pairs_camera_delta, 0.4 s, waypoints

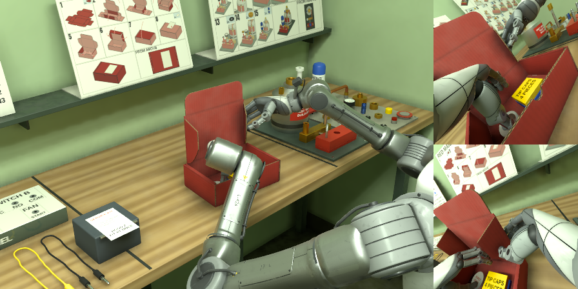R 86 -58 1596, -69 68 -24, -59 -34 73, 25, tips 16 34 132, 25 73 135, 6 77 135, -11 76 131. L 18 74 1535, -2 64 77, 8 77 -64, 68, tips 12 -8 132, 25 -92 136, 6 -92 135, -11 -95 131. Base. Camera 1573, -2 -90 -43

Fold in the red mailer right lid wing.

R: position x=-19 y=+5 z=-5 rotation rx=-0.1 ry=+0.0 rz=+0.0 grip=-17 thumb thumb_x=+0 thumb_y=+11 thumb_z=-2 index index_x=+0 index_y=-8 index_z=-2 middle middle_x=+0 middle_y=-6 middle_z=-1 ring ring_x=+0 ring_y=-6 ring_z=+0 | L: position x=+0 y=+5 z=+3 rotation rx=+0.2 ry=+0.0 rz=-0.3 grip=+5 thumb thumb_x=-1 thumb_y=+5 thumb_z=+0 index index_x=+0 index_y=+0 index_z=+0 middle middle_x=+0 middle_y=+0 middle_z=+0 ring ring_x=-1 ring_y=-1 ring_z=+0 | base forward=+0 left=+0 turn_left=+0.0
